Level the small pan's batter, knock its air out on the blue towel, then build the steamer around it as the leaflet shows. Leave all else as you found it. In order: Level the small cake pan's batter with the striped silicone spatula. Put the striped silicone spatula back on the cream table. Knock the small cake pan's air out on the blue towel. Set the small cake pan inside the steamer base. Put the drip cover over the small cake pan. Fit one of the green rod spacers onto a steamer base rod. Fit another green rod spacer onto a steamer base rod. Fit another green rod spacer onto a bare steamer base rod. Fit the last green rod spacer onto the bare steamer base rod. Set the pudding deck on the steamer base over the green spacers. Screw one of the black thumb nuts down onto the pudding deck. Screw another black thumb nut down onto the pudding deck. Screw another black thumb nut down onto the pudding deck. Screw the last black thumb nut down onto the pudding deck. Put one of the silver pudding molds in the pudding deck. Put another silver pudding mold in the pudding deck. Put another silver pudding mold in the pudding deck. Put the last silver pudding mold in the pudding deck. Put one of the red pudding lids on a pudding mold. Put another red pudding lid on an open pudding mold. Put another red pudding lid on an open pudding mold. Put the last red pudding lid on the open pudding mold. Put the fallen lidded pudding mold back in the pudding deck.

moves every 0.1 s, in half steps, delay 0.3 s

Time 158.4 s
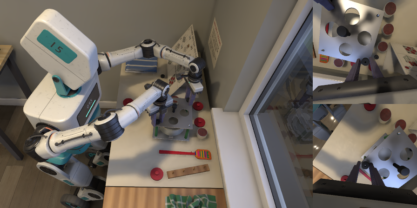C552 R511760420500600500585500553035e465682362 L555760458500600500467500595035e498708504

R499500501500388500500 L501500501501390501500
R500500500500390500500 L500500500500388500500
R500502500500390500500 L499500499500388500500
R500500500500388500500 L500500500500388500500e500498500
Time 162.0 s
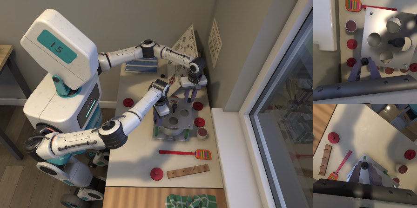C552 R511760421500600500458500591026e468689359 L555760459500600500402500479026e498709504

L500500500500542500500
L500500500500586500500
L500500500500608500500e500496500
L500500500500610500500
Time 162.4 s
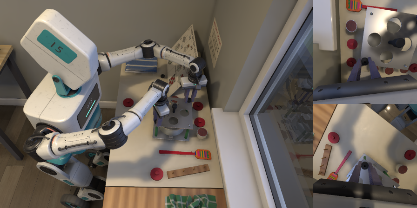C552 R511760421500600500458500591026e468689359 L555760459500600500402500479026e498709504

R500500500500500500500 L500500500500468500500
hold
hold
hold
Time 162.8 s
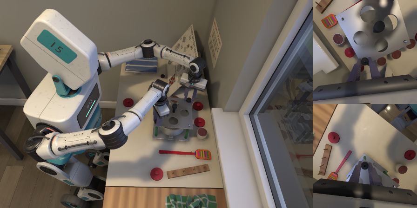C552 R511760421500600500458500591026e468689359 L555760459500600500412500547028e498709504

hold
R500500500500546500500 L500500500500546500500
R500500500500594500500 L500500500500592500500
R500500500500614500500 L500500500500614500500
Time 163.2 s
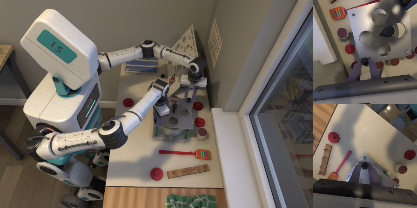C552 R511760421500600500458500591026e468689359 L555760458500600500401500515026e498709504

R500500500500612500500 L499500499500612500500
R500500500500586500500 L499500499500584500500e500496500
R501500499500556500500 L500500500500556500500
R501500499500542500500 L500500500500542500500
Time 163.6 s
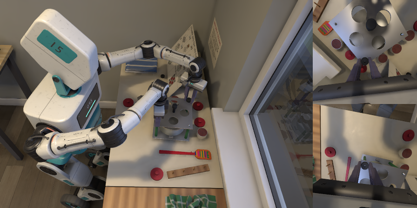C552 R511760421500600500499500600029e467686360 L555760459500600500416500554028e498710504

R500500497499538501500 L500500500500538500500
R499500499499538501500 L500500500500538500500
R499500499500538500513 L500500500500540500513
R501500499500526500500 L500500500500526500500
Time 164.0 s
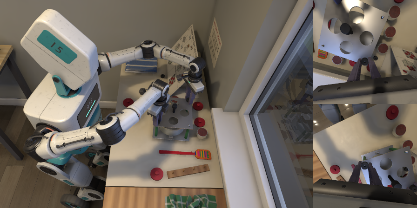C552 R511760421500600501555499584027e466684360 L555760459500600500460500592026e498710504

hold
hold
hold
hold
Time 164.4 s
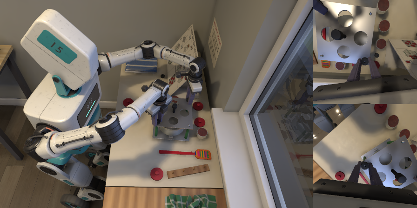C552 R511760421500600500572500569040e466683361 L555760459500600500481500598030e498710504

R500472497500502500500 L499478501500494500500
R501450487500506500500 L500458503500484500504
R503456452500526500500 L500462503500466500500
R507478415500546500500 L500482506501448501500e500486497
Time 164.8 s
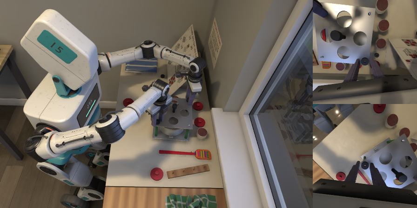C552 R511760421500600500573500568040e466683361 L555760458500600500483500599039e498710504

R510492396500556500500 L502492510501440501500e497490503
R507494393500558500500 L502496510500438500500e497494506
R507496393500558500500 L502500510500438500500
R508496392500558500500 L502500510500438500500
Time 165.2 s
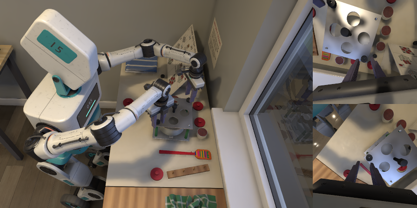C552 R512752411500600500585500553040e463678354 L555754459500600500460500591043e498707503

R508496392499556501500e470486446 L502502510500438500500
R509496395499556501500 L502502510500438500500
R507496399499556501500 L502502510500436500500
R508496405499552501500 L500500508500436500500
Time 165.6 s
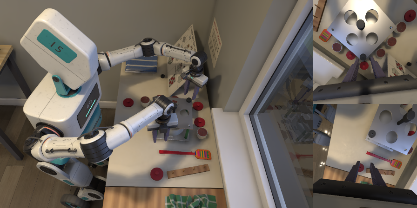C552 R514751387501600501599499512040e458674337 L556753462500600500423500563043e498706504

R506496425500540500500 L500502508500438500500
R503498449499528499500 L502502510500438500500e500496503
R501500474497514500500 L502500510501438501500e499494501
R502500491 L502500510500438500500e501496501
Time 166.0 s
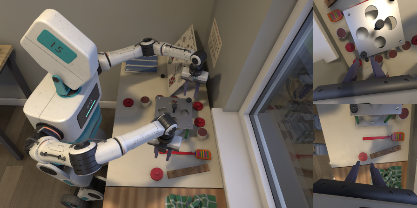C552 R516750365500600501595500470040e452673327 L556753464500600500402500521043e497707506

L502502507500438500500e499500504
R500500500500500500500 L500502508500438500500
L500500508500438500500
L502500510500438500500
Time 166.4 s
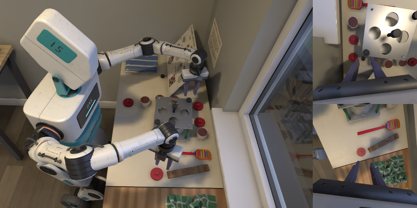C552 R516750358500600500591500458040e450673324 L556754466500600500403500474043e497707506

L502500510500436500500
L502500510500436500500
L502500510500438500500
L502502510501438501500e499492501
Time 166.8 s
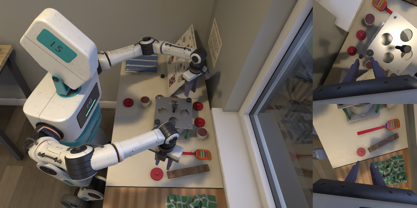C552 R516750358500600500591500458040e450672324 L557754467500600500426500433043e496707507

L500502508501438501500e499496501
L502498507500438500500
L502500510500438500500
L502500510500438500500
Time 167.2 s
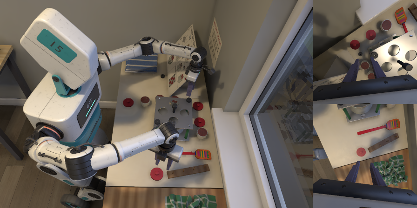C552 R516750358500600500591500458040e450672324 L557754470500600500465500406043e496707508

L502500510500438500500
L502500510500436500500e495494506
L500500508500436500500
L500500508501438499500
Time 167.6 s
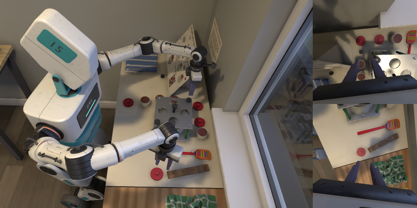C552 R516750358500600500591500458040e450673324 L557754472500600500511500401043e496708509

L502502510500438500500
L502506510500438500500
L503508508500438500500
L502512507500438500500
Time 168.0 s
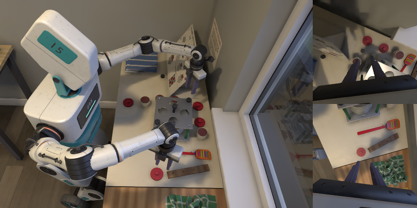C552 R516750358500600500591500458040e450673324 L558754473500600500555500417043e495707510

L500520508500438500500
L502528510500438500500e496508510
L502550510500438500500
L500576508500444500500
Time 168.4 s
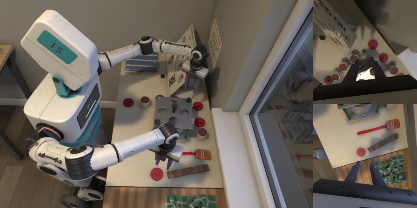C552 R516750358500600500591500458040e450673324 L558756475500600500587500451043e495708511

L500602506500466500500
L501612501500486500500
L500596500
L500568500e497520503
